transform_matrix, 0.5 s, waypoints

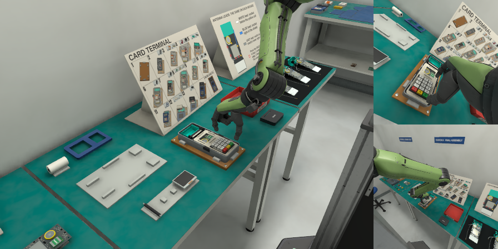R 148 -456 897, 0 0 -100, 3 -100 0, 38, tips 15 10 125, 15 83 125, 6 44 75, -10 40 66. Base. Camera 804 -78 1443, -63 -52 -57, -64 77 0
matrix: 1.000 0.027 -0.001 0.148 0.027 -1.000 -0.003 -0.456 -0.001 0.002 -1.000 0.897; gripper: 0.038; thumb: 0.015 0.010 0.125; index: 0.015 0.083 0.125; middle: 0.006 0.044 0.075; ring: -0.010 0.040 0.066
base: 0.000 0.000 0.000

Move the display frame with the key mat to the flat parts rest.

matrix: 1.000 0.027 0.000 0.147 0.027 -1.000 -0.003 -0.457 0.000 0.003 -1.000 0.886; gripper: 0.039; middle: 0.006 0.044 0.074
